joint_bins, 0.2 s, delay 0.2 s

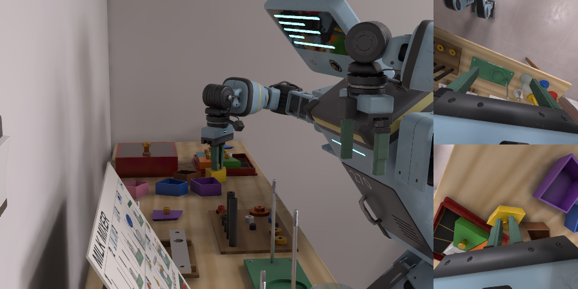R joints 112 91 -68 124 -85 97 -100, 383 -440 49, 1 0 -100, 73 68 1, 14. L joints 37 118 31 118 -49 102 -140, 344 367 258, 0 0 -100, 0 100 0, 110. Torso joints 275. Base. Camera 902 1390 537, -27 -94 -22, -96 27 1

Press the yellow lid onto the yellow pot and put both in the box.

134 126 137 125 135 141 138 0 128 128 128 128 128 128 128 255 128 128 128 128
